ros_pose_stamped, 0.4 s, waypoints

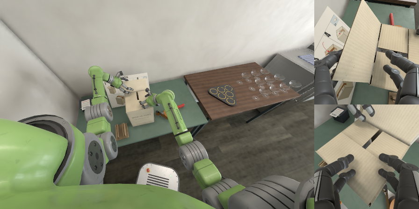R 548 207 287, 29 67 -69, 92 -40 0, 50, tips 18 -33 146, 18 33 147, -18 34 146, -18 -33 146. L 644 367 306, 40 -52 -76, -80 -61 -1, 76, tips 18 46 146, 18 -46 146, -18 -47 147, -18 46 147. Base. Head 12 55. Camera 103 17 922, 56 12 -82, 21 -98 0
right_pose: {position: {x: 0.5480, y: 0.2070, z: 0.2875}, orientation: {x: -0.769, y: -0.503, z: -0.331, w: 0.217}}
right_gripper: {position: 0.0504}
right_thumb: {thumb_x: 0.0183, thumb_y: -0.0331, thumb_z: 0.1465}
right_index: {index_x: 0.0184, index_y: 0.0333, index_z: 0.1466}
right_middle: {middle_x: -0.0184, middle_y: 0.0337, middle_z: 0.1461}
right_ring: {ring_x: -0.0184, ring_y: -0.0331, ring_z: 0.1463}
left_pose: {position: {x: 0.6443, y: 0.3668, z: 0.3064}, orientation: {x: 0.839, y: -0.418, z: 0.315, w: 0.151}}
left_gripper: {position: 0.0764}
left_thumb: {thumb_x: 0.0180, thumb_y: 0.0462, thumb_z: 0.1460}
left_index: {index_x: 0.0184, index_y: -0.0463, index_z: 0.1463}
left_middle: {middle_x: -0.0184, middle_y: -0.0471, middle_z: 0.1466}
left_ring: {ring_x: -0.0184, ring_y: 0.0462, ring_z: 0.1467}
base: {forward: 0.0000, left: 0.0000, turn_left: 0.000}
head: {pan: 0.211, tilt: 0.962}

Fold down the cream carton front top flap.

right_pose: {position: {x: 0.5466, y: 0.2063, z: 0.2807}, orientation: {x: -0.770, y: -0.503, z: -0.328, w: 0.214}}
right_gripper: {position: 0.0501}
right_thumb: {thumb_x: 0.0182, thumb_y: -0.0329, thumb_z: 0.1464}
right_index: {index_x: 0.0184, index_y: 0.0332, index_z: 0.1470}
right_middle: {middle_x: -0.0184, middle_y: 0.0328, middle_z: 0.1471}
right_ring: {ring_x: -0.0184, ring_y: -0.0305, ring_z: 0.1467}
left_pose: {position: {x: 0.5932, y: 0.3396, z: 0.3382}, orientation: {x: 0.832, y: -0.415, z: 0.331, w: 0.164}}
left_gripper: {position: 0.0766}
left_thumb: {thumb_x: 0.0180, thumb_y: 0.0463, thumb_z: 0.1460}
left_index: {index_x: 0.0184, index_y: -0.0465, index_z: 0.1462}
left_middle: {middle_x: -0.0184, middle_y: -0.0457, middle_z: 0.1470}
left_ring: {ring_x: -0.0184, ring_y: 0.0467, ring_z: 0.1468}
base: {forward: -0.0001, left: 0.0000, turn_left: 0.000}
